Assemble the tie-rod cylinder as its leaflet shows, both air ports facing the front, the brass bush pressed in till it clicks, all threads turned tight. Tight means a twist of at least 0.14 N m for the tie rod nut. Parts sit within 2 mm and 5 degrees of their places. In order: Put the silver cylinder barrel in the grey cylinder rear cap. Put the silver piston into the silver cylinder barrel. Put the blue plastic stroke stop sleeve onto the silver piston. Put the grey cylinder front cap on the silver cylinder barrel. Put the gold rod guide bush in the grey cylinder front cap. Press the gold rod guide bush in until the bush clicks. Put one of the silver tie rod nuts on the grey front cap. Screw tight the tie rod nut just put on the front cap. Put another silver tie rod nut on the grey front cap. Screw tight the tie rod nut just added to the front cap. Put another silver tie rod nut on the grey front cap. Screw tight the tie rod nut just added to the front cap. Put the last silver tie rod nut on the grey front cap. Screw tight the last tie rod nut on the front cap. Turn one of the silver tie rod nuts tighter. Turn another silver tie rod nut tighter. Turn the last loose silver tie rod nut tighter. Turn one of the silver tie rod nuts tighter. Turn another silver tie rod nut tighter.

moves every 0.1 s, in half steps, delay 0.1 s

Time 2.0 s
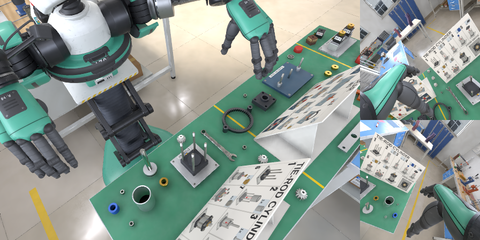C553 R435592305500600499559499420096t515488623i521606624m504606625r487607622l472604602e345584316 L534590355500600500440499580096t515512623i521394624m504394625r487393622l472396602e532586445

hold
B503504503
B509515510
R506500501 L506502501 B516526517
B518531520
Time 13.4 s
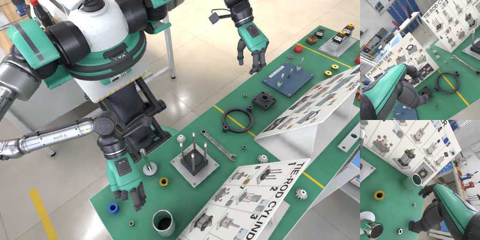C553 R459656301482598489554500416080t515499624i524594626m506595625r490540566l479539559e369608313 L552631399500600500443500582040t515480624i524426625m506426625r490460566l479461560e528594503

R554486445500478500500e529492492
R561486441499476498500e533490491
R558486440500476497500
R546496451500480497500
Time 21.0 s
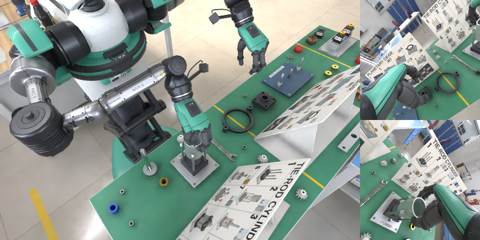C553 R503647335484598487564500423050t515514624i524580625m507579625r490543556l478541551e420598317 L552631399500600500443500582040t515480624i524426625m506426625r490460566l479461560e528594503

R498550501
R498532501
R500520500
R500516500
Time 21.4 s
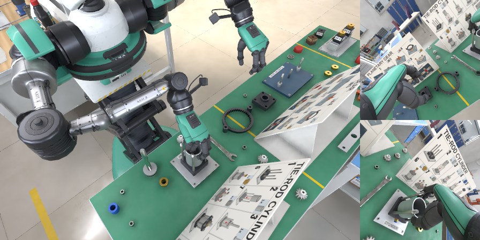C553 R503655335484598487564500423050t515514624i524580625m507579625r490543556l478541551e420603317 L552631399500600500443500582040t515480624i524426625m506426625r490460566l479461560e528594503

hold
hold
hold
Rt502514498i499493499m500493498
Rt501505500i500498500m500497500
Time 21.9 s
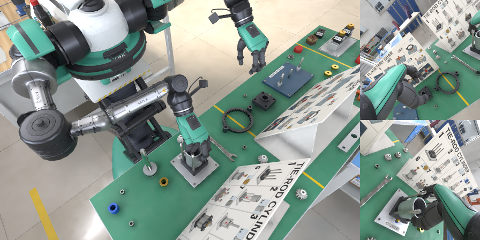C553 R503656335484598487564500423051t515514624i524580625m506579625r490543555l478541551e420603317 L552631399500600500443500582040t515480624i524426625m506426625r490460566l479461560e528594503

Rt500499500i500501500m500501500
Rt500499500i500502500m500501500
Rt500498500i500502500m500502500
Rt500498500i500502500m500502500
Rt500495500i500505500m500506500r500499502l500499501
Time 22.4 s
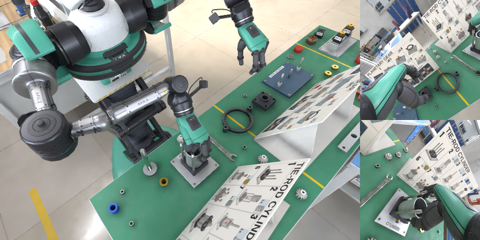C553 R503657335484598487564500423055t514511624i524582625m506582625r490543555l478541551e420603317 L552631399500600500443500582040t515480624i524426625m506426625r490460566l479461560e528594503

Rt500494500i500505500m500506500l501498503
Rt500496500i500504500r500499506l500498505
Rr500498507
Rr499499512
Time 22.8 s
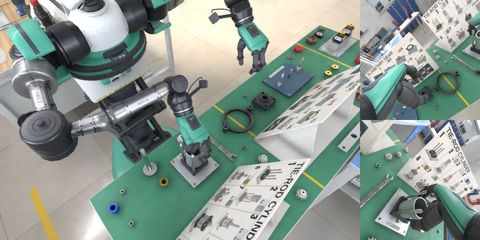C553 R503657336484598486564500423066t514506624i524587625m506587625r490540561l478539556e420603317 L552631399500600500443500582040t515480624i524426625m506426625r490460566l479461560e528594503

Rr499500511l501500502
Rr499501509 L496500495
Rr500503507l501500502 L481500481501506502500
R500496490l500500502 L460502465501510502500
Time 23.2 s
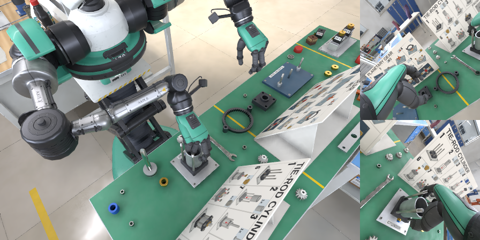C553 R504657336484598486564499424066t514506624i524587625m506587625r490539569l479539558e421603317 L549631397499600500445500583040t515480624i524426625m506426625r490460566l479461560e529594502

R499476491 L436504450500516500500
R495452489r500503502l500500501 L420502437499520498500
R483430483l500500501e479464488 L410500432500522500500
R466426480503500498500r500500497e461462481 L409502430500524500500e544514418
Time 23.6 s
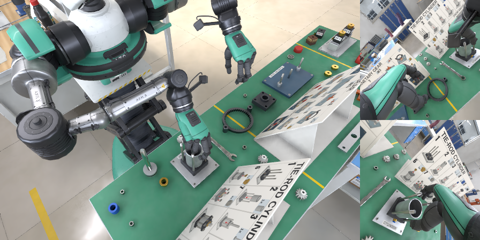C553 R501646333485598487564500423066t514506624i524587625m506587625r490542572l479539559e419599316 L532632383500600500458500591040t515480624i524426625m506426625r490460566l479461560e537597491

R441444467503498498500r500499496e427476472 L410502432500524500500
R417472451505498496500r500499497e398492468 L409502433500522500500
R404486444505498496500r500500498e378500473 L408502431500522500500
R401488443505498496500r500500498e374500483 L409502430500524500500
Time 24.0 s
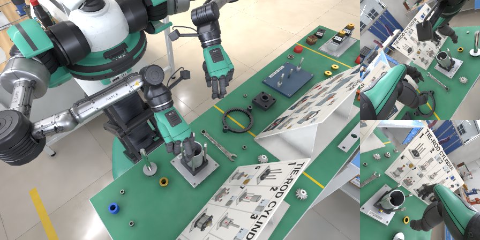C553 R483639323488599489566499424066t514506624i524587625m506587625r490541568l478539560e398596310 L513632369500600501474500597040t515480624i524426625m506426625r490460566l479461560e545599470

R404488444505496496500 L410502432498524501500
R405490445505496496500 L410504435498524501500
R405490445505498496500r500499499 L410502435498522501500
R404488444505498496500 L412502433499522498500
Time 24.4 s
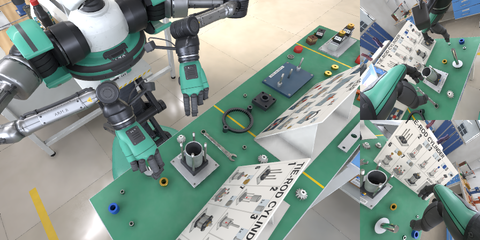C553 R466637312491599491567499426066t514506624i524587625m506587625r490541567l478539560e370597312 L496633356500600500489500599040t515480624i524426625m506426625r490460566l479461560e546602445

R404488444506498495500 L410502432499524498500
R404488444506498495500 L409502433498524501500e471498400
R404488444505498496500 L410502435498522501500e463496406
R405488445505498496500 L416504435498522501500e458498412
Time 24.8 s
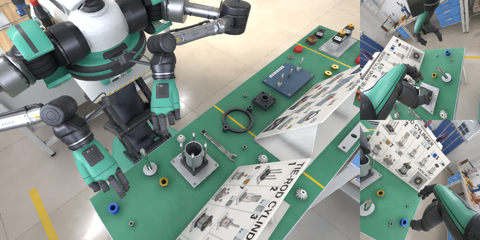C553 R442635299495600495569500427066t514506624i524587625m506587625r490540566l478539560e345597324 L474634339500600501509499600040t515480624i524426625m506426625r490460566l479461560e539602422

R408488446505498496500 L427508444498520501500
R411490446504498495500 L444516457498514501500
R415490448504498495500 L469522475498508501500
R419490453505498496500 L491526491
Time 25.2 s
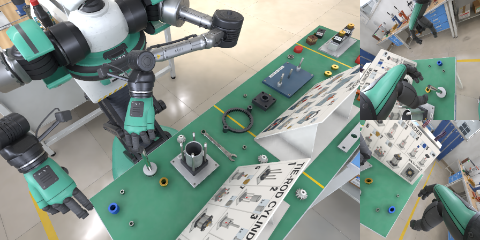C553 R425633288498600497570500428066t514506624i524587625m506587625r490540566l478539560e330596338 L464637332500600501518499598040t515480624i524426625m506426625r490460566l479461560e532603410

R428490459503498498500e469502542 L501516502
R437492462503498498500e478508531
R453494473
R469496481502500499500
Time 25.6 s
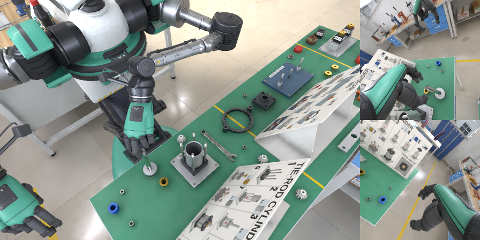C553 R411631280500600500571500429066t514506624i524587625m506587625r490540566l478539560e325597345 L464639332500600500518500598040t515480624i524426625m506426625r490460566l479461560e532604411

R486500491
hold
hold
hold
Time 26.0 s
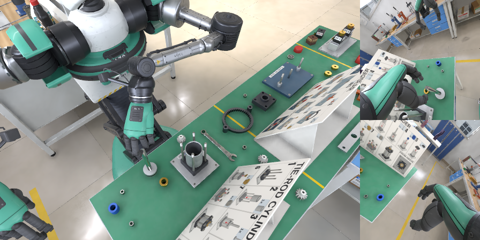C553 R410631279500600500571500429066t514506624i524587625m506587625r490540566l478539560e325597346 L464639332500600500518500598040t515480624i524426625m506426625r490460566l479461560e532604411

hold
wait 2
L498518494t500494500i500505500m500505500
L496536491
L497542492i500505500m500505500
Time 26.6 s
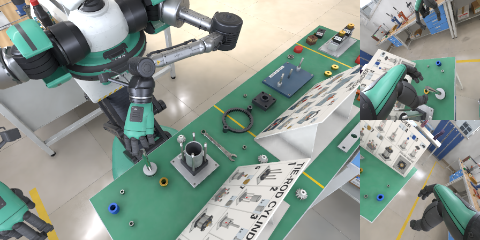C553 R410631279500600500571500429066t514506624i524587625m506587625r490540566l478539560e325597346 L463643331500600500518500598033t515477624i524429625m506429625r490460566l479461560e531606410

L500538497t500496500i500505500m500505500
L500534500t500496500i500505500m500505500
L498526501t500496500i500505500m500505500
L500514500t500496500i500505500m500505500
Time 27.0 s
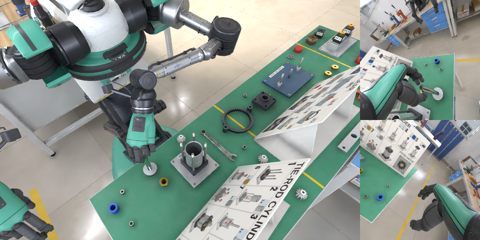C553 R410631279500600500571500429066t514506624i524587625m506587625r490540566l478539560e325597346 L463650330500600500518500598023t515473624i524434625m506434625r490460566l479461560e531610411

Lt500496500i500505500m500505500
Lt500496500i500505500m500505500
Lt500496500i500505500m501505500
Lt500495500i500505500m501505500
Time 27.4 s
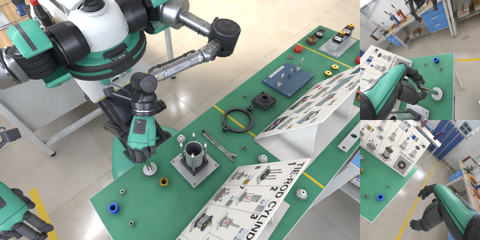C553 R410631279500600500571500429066t514506624i524587625m506587625r490540566l478539560e325597346 L463651330500600500518500598013t515468625i524440626m506440625r490460566l479461560e531610411

Lt499500500i500506500m500505500
Lt500498499i500501499m500501499
Lt500491497i499503498m499504498r500500499l500500499
Lt501483495i499505498m500505497r500500497l500500497
